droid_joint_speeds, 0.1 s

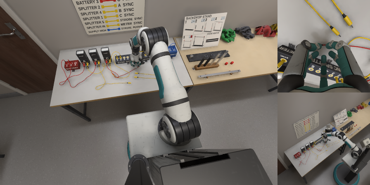R joints -8 63 72 -2 44 -55, 708 81 815, 2 -2 -100, 43 90 -1, 30, tips 0 -23 146, 22 -8 146, 14 19 147, -13 19 147, -22 -7 146. Torso joints 734. Base. Camera 5 177 1659, 44 -7 -90, -17 -99 0

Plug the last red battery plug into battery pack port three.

[0.02, 0.06, -0.12, -0.07, 0.08, -1.07, 0.81, 0.000, 0.000, 0.000, 0.000, 0.000, 0.000, 0.000, 0.000, 0.000, 0.000, 0.000, 0.000, 0.000, 0.000, 0.000, 0.000, 0.000, 0.000, 0.00]
